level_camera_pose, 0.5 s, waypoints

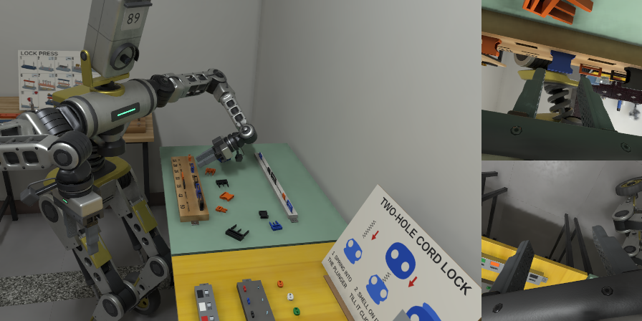R -295 568 706, 0 100 -1, -76 0 65, 70. L -103 725 1403, -84 51 -19, 22 -1 -98, 39. Base. Camera 790, 3 45 89, 100 -7 0
R426642427500600499424500565070 L474681601416551481522499402039 B500500500

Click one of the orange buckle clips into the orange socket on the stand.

R426642427500600499424500565071 L483681582447582481506481402034
